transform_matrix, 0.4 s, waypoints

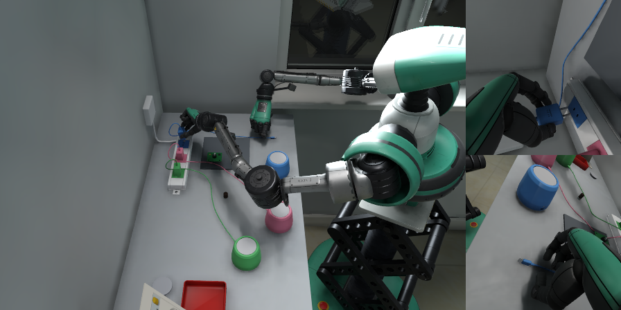R 509 -83 868, -10 -2 -99, -27 96 0, 10, tips 18 29 106, 18 65 108, 6 43 74, -10 40 66, -22 39 59. L 740 133 937, 62 34 -70, -51 86 -3, 25, tips 14 -25 124, 24 -64 125, 7 -65 125, -10 -43 56, -22 -42 51. Base. Camera -39 995 1962, 39 -59 -71, -84 -54 -1
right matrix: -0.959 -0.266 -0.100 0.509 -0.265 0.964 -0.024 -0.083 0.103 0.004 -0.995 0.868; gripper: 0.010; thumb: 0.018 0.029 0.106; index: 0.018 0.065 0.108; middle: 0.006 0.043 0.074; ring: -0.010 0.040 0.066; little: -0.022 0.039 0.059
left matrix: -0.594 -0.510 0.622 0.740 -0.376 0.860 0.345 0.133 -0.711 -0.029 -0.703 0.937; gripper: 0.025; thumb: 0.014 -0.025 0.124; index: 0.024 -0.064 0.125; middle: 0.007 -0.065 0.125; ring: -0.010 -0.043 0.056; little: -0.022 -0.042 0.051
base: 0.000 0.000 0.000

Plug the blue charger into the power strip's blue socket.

right matrix: -0.959 -0.266 -0.100 0.508 -0.265 0.964 -0.024 -0.082 0.103 0.003 -0.995 0.869; ring: -0.010 0.041 0.066; little: -0.022 0.039 0.058
left matrix: -0.594 -0.510 0.622 0.740 -0.377 0.860 0.345 0.133 -0.711 -0.029 -0.703 0.938; gripper: 0.010; thumb: 0.017 -0.050 0.116; index: 0.022 -0.051 0.121; middle: 0.006 -0.054 0.121; little: -0.021 -0.041 0.051
